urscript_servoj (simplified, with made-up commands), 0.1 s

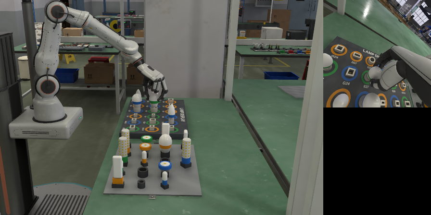R joints -25 6 119 -54 39 62, 587 174 108, 0 0 -100, 97 -25 0, 47, tips 22 30 177, 34 99 178, 8 98 178, -15 61 79, -31 60 72. Torso joints 418. Base. Camera 678 -1632 662, -3 95 -32, 100 3 1
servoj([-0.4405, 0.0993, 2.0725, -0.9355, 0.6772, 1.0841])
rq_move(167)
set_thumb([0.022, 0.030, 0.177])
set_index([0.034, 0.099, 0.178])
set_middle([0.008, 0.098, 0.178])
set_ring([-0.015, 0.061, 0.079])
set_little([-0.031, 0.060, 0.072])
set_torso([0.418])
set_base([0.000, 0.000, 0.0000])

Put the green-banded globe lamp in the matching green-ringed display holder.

servoj([-0.5263, 0.1941, 1.9612, -1.0813, 1.0266, 1.3815])
rq_move(195)
set_thumb([0.023, 0.045, 0.175])
set_index([0.033, 0.089, 0.176])
set_middle([0.009, 0.091, 0.176])
set_ring([-0.014, 0.061, 0.079])
set_base([0.000, 0.000, 0.0003])
